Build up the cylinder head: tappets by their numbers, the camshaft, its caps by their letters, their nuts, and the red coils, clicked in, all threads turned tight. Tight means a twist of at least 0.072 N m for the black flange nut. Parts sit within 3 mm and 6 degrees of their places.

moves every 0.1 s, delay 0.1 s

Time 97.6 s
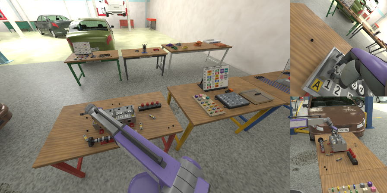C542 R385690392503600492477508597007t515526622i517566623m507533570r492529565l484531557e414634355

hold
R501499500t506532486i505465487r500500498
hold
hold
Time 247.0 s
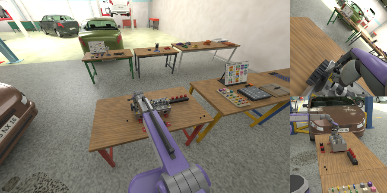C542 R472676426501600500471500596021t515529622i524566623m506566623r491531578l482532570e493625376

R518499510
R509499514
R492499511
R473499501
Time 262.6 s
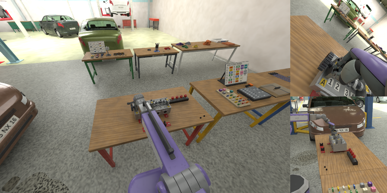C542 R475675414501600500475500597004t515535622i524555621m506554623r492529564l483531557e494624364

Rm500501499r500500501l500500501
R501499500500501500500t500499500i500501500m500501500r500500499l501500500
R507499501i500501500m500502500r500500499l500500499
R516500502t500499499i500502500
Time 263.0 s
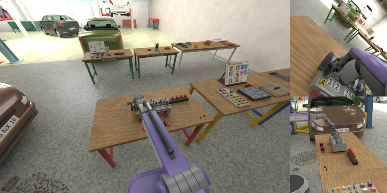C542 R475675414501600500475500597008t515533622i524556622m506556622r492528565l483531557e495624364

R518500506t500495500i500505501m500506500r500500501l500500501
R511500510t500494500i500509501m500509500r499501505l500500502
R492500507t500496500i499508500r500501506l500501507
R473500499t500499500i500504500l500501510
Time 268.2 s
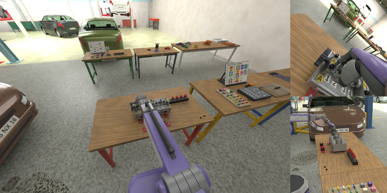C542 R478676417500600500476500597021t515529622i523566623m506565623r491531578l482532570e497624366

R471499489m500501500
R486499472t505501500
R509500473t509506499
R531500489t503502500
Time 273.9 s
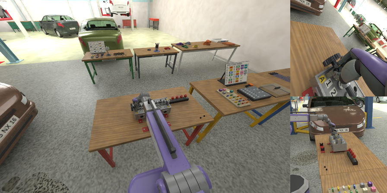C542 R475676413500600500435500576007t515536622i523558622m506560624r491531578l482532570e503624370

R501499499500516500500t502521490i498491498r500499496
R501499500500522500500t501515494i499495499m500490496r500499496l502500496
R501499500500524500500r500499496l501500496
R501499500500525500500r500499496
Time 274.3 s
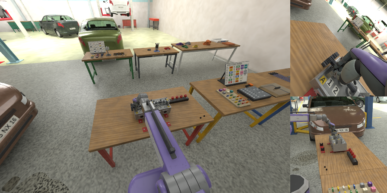C542 R475676413500600500454500589004t514538621i523556621m506560623r492530574l483531565e498625365

R501499500500525500500t503515493m499489495r500499496l501499496
R501499499500525500500t504515494r500499496l501500496
R501499500500526500500t505514494i499497499m499491496r500499496
R502499500500526500500t506513495r500499496l500500497
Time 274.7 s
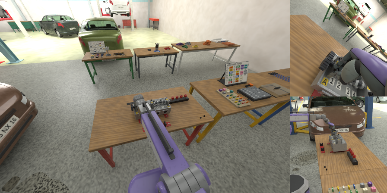C542 R475676413500600500487500599003t512539621i523555621m506559623r492529569l484531560e491625362

R502499500500525500500t507512495i499498499r500500496
R502499500500525500500t508514494i499497499m500490495
R503499500500526500500t508515493r500500497
R503499500500526500500t509517492i499496498m500488494r500500497
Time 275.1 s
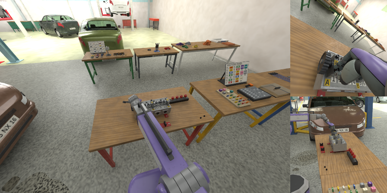C542 R475676413500600500521500598003t511539621i523554621m506560623r492528566l483531557e483625362

R501499499500495500500i499497499
Rr500501498
Rt510517493
hold
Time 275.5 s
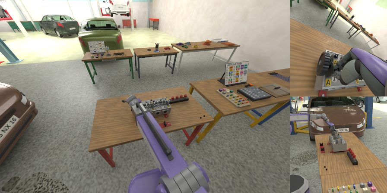C542 R475676413500600500522500598003t513539620i524555621m506560623r492528564l483531557e484625362

hold
R502499500500498500500t503511495m500491496
R502498500500497500500t496501499i500499500m500497499r500500499
R502498500500496500500t494497500i500501500m500501500r500499500
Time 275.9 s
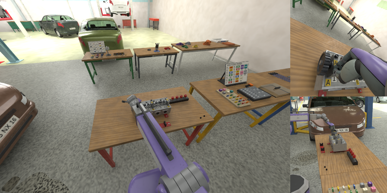C542 R475676413500600501520499598001t520541620i523554621m506560623r492529564l483531557e484625362

R502499499500494501500t494497500r500499500
R502499499500482501500i500502501m500501500r499500500
R502499499499468500500t497498500i500502500m500501499r500501500
R502499500500458500500t498497500i500504501m500503500
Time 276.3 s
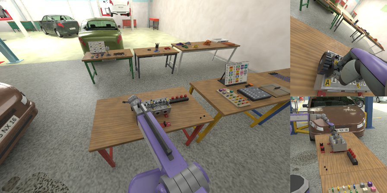C542 R475676413500600500503500600007t515536621i524555621m506562623r492528565l483531557e489625362

R502499500500454500500t500493500i501511501m500507499r500500503l500500504
R502499500500452501500t501494501i500511501m500507500r499501506l500500509
R501498500500454501500i500507501m500503500l499500506
R502498501501469502500t501498501m500499501l500500506
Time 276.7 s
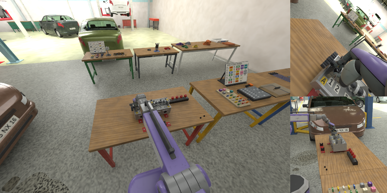C542 R475677413501600500445501583021t514531621i524566623m506569622r492529570l483530562e502624369

Rr500501503l500502507
R502499500500497501500i500499500m500498500r500501503
Rr500501503
Rr499501503
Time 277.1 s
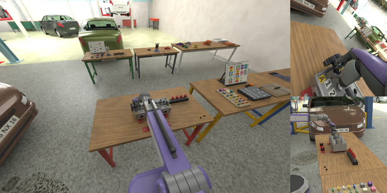C542 R475676413500600500429500571022t515529622i524567623m506567623r492530575l482531568e504625371

Rl500501502
hold
Rt500503500i500495499m500497500
R500499499500501500500t500505500i500493499m500495500
R501499499500502500500
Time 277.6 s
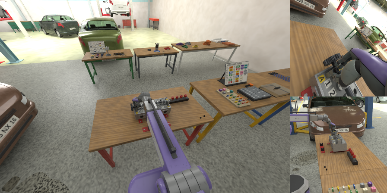C542 R475676413500600500430500571016t515531622i524562623m506564623r491532578l481533570e504625371

R501499499500503500500t500504500m500495500
R501499499500503500500t500504500i500497499m500495500
R500499499500503500500m500495500
R501499500500503500500t500499500i500501500m500499500
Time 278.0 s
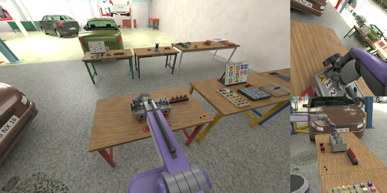C542 R475676413500600500432500573009t515535622i524558622m506559623r491532578l481533570e504625371

R501499500500504500500t501509496i499497499m500495497r500499498l501500499
R501499500500507500500t503519492i498491498m500491495r501499496l502499496
R501499499500513501500t503522490i498489497m500489494
R500499499500519501500r500499496l502499496
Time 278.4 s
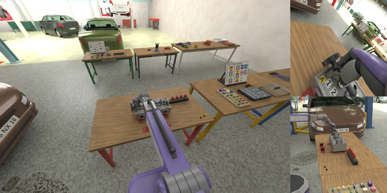C542 R475676413500600500438500579005t516537621i523557622m506558622r492531576l482532568e503625370

R501499499500523500500t501516493i499493498m499490496r500499496l502499496
R501499499500525499500r500499496
R501499499500525500500t503519492i498493498m498487494r500499496l501499496
R501499500500525500500t503515494i498496499m499489495r500499496l501499496
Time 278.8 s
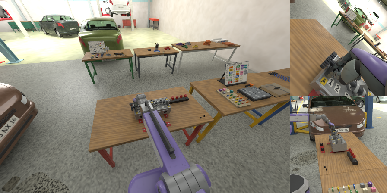C542 R475676413500600500470500595004t514538621i524555621m506559623r492530571l483530563e496625364

R501499500500525500500t504514495r500499496
R501499500500526500500m500491496r500499496l500500498
R501499500500526500500r500499496l500501498
R502499499500526500500t506513495i499497499m500491496r500500496
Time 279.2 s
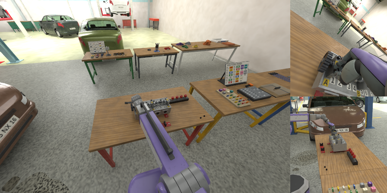C542 R475676413499600500500500600003t512538621i523554621m506558623r492528568l483530559e491625362

R502499499500525500500t508512496l500501499
R502499499500522500500t509513495r500500497
R503499500499516500500m498488494r500500497
R503499499499511500500t510514494m498489495l501500500
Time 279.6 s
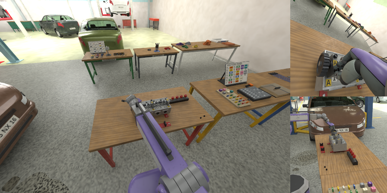C542 R475676413500600500533500594003t510538621i523553621m507560623r492528564l483531557e481624363

R503499499500509500500t511513495i499500500
R502499500500498500500
Rt502511496i500499499m500486494
Rt499510496
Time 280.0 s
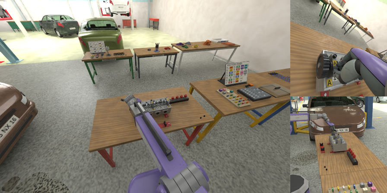C542 R474676413500600500535500594001t519540620i523552620m505559623r492528564l483531556e481625363

Rm500488495
hold
R501499499t499516493i499497499m499484492r499501499
Rm499483492
Rt498516493
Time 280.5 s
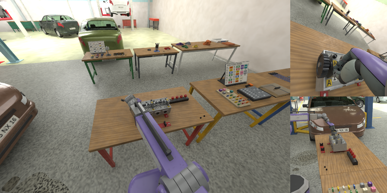C542 R474676413500600500534500594000t518540621i523552620m504559623r492529564l483531556e480625363

Rt498515494i499495499m502485493
Rt499510496i499496499m502489495r500500499
R503499499500498500500t500503499i500499500m500497499l500500501
R502499498500497501500t500500499i500501500m498500500r500499500l501500500
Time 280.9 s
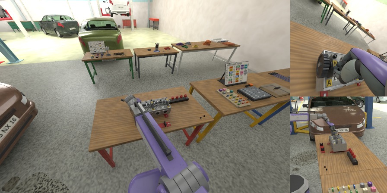C542 R474676413500600500534500594001t518540621i523551620m505559623r492529564l483531556e480625363

R503499498500496501500i500502500m499501500r499500500l501500500
R503499499500492500500t500499500r500501500l501500500
R502499499500477500500i500502499m499501499r500501500
R502499499500462500500t499497500i500504500m499503499
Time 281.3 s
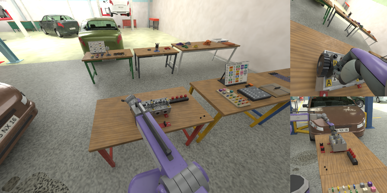C542 R475676413500600500525500597003t519538621i523553620m503560624r492529565l483531556e484624362

R502499499500451501500t498492500i501511501m500506499r500500503l499501504
R502499500500447501500t497491501i501515503m502505500r500499506l500500505
R502498500501445501500i500514502r499501510l500501510
R501498500502449501500t498497501i500506502m503501501l500500505
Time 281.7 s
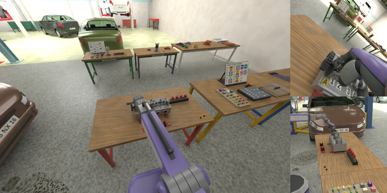C542 R475677413500600499461501592020t516531621i524566622m504566623r492529569l483531560e499624366

R502498500501467501500m502500500r499501504l500501504
R503498499i500498500r500501503l500500502
Ri500497500r500501503l500501506
Ri500497500l500500504
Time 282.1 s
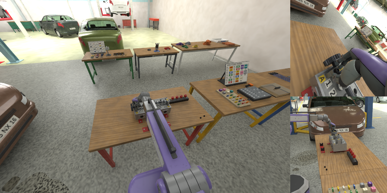C542 R475676412500600500429500571023t515529622i524568623m506566623r492530576l483531566e504624371

Rl500501504
hold
hold
R501495499
R501487499
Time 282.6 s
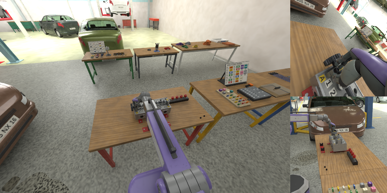C542 R475676412500600500430500571022t515529622i524566623m506566623r491531578l482532570e504624371

R500485504501499500500
R498488510
R496495519
R493498528
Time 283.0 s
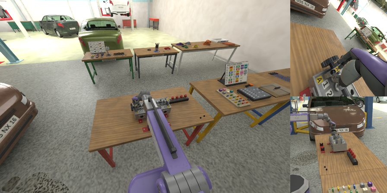C542 R474672415500600500429500570022t515529622i524566623m506566623r491531578l482532570e503621375

R493500529
R495502522
R498506512
R500509505
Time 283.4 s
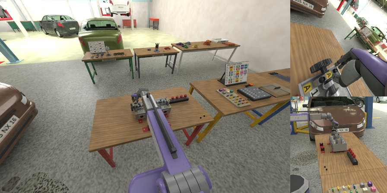C542 R472672425500600500429500570022t515529622i524566623m506566623r491531578l482532570e501622384

R501510500
R501508499
R501505499
hold
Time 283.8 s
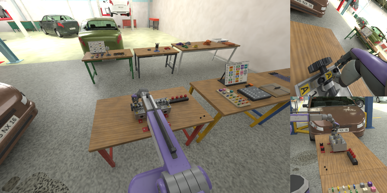C542 R472676426500600500429500570022t515529622i524566623m506566623r491531578l482532570e501624384

hold
Ri500499500
R501499499500501500500t500504500i500495499m500496500
R501499499500502500500t500505500i500494499m500495500
R500499499500503500500t500505500m500495500
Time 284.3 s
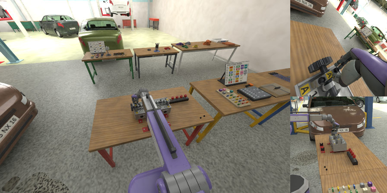C542 R472677426500600500430500571016t515532622i524562623m506563623r491531578l482532570e501625384

R500499499500503500500t500505500m500495500
R501499499500503500500t500504500m500495500
R501499500500502500500t500504500i500499500m500498500
R501499500500503500500m500500499
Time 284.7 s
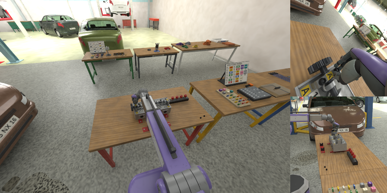C542 R472677426500600500432500574009t515536622i524560622m506560624r491531578l482532570e500625383

R501499499500505500500t500500499m500500499
R501499499500511500500t500500499i500497499
R501499499500517500500t501510496i499496499m500493498r500500498l500500499
R501499499500521500500t502520493i498492498m499489496r500499496l501499497
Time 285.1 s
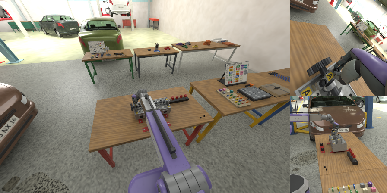C542 R472677426500600500444500583007t515536622i524557622m507560623r491531578l482532570e498625381

R501499499500524500500t502520492i498493498m499488495l501499496
R501499499500525500500t502520491i498492497m499487494r500499496l502499496
R500499500501525500500t502518492m500488495r500499496l502499496
R501499500501525500500t504519491m500488494r500499496l501500496
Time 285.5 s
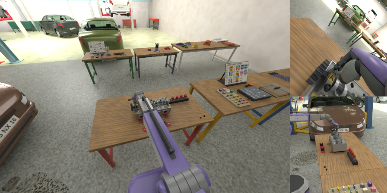C542 R472677426500600500474500597003t514539621i523556621m506559623r492530574l484531565e492625376

R501499500500525500500t504516493i499494498m499489495r500499496l501499496
R501499500500525500500t505517493r500499496l501500496
R502499500500526500500t507519491i498494498m499487494r500499496l500500497
R502499500500526500500t508522490i498493498m499485493r500499496
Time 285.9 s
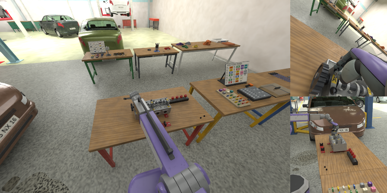C542 R472677426500600500508500600003t511539621i524555621m506560623r492529570l484530560e484625374

R502499500500525500500t509524488i498492497m499484492r500499496l500500498
R502499500500525500500t510524488r500500496
R503499500500526500500t511521490i498495498m500487494l500501498
R503499500499526501500t512517493i499498500m500489495r500500497
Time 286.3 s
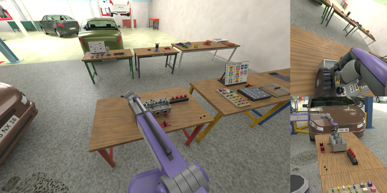C542 R472677426500600501542499591001t509540621i523553620m505560623r492528566l483530557e475625376

R501499499500499500500t513519491i499498499m500486493r500500497
R502499499t512521490m500483492
Rt504521491i499496499m500481492r500501498
Rt501519492
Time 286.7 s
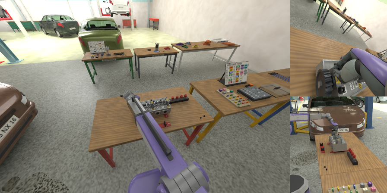C542 R471677426501600501541499591001t519541621i524553620m509561623r492528564l483531556e475625376

Rt501520491m497483492
Rt501519492
R502499499500499501500t500509496i499499499m497493497
R502499499500497501500t501500500i500501500m501500500r500499500
R502499499500496500500t500499500m501501500r500499500
